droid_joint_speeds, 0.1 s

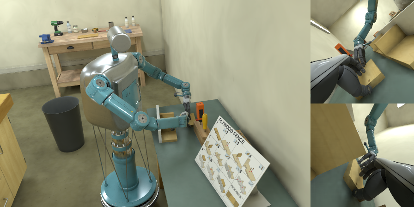R joints 55 0 -74 52 118 -40 -109, 465 163 28, 22 52 -82, -37 83 42, 41, tips 15 18 124, 21 74 125, 4 75 125. L joints 10 52 -22 88 121 -52 -90, 421 269 29, 19 -43 -88, -35 81 -47, 42, tips 15 -18 124, 21 -74 125, 4 -74 125. Torso joints 332. Base. Camera 931 -1375 1055, -37 80 -47, 92 38 -8

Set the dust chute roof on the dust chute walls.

[0.03, 0.00, -0.10, 0.01, 0.11, 0.06, -0.03, 0.59, 0.000, 0.000, 0.000, 0.000, 0.000, 0.000, 0.000, 0.000, 0.000, 0.02, -0.02, -0.03, 0.01, -0.03, 0.03, 0.03, 0.58, 0.000, 0.000, 0.000, 0.000, 0.000, 0.000, 0.000, 0.000, 0.000, 0.004, 0.000, 0.000, 0.00]
